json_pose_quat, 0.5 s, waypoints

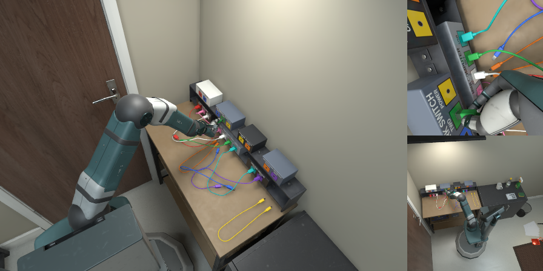R 297 -636 156, 46 -89 -5, -14 -2 -99, 0, tips 17 36 124, 16 58 126, 7 45 62. Base. Camera -330 -141 977, 54 -35 -76, -52 -85 3
{"arm": {"position": [0.297, -0.636, 0.156], "rotation": [0.117, -0.217, 0.690, -0.681], "gripper": 0.000, "thumb": [0.017, 0.036, 0.124], "index": [0.016, 0.058, 0.126], "middle": [0.007, 0.045, 0.062]}, "base": [0.000, 0.000, 0.000]}

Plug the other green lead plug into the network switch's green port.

{"arm": {"position": [0.297, -0.639, 0.157], "rotation": [0.118, -0.217, 0.690, -0.681], "thumb": [0.018, 0.060, 0.114], "index": [0.021, 0.033, 0.114]}}
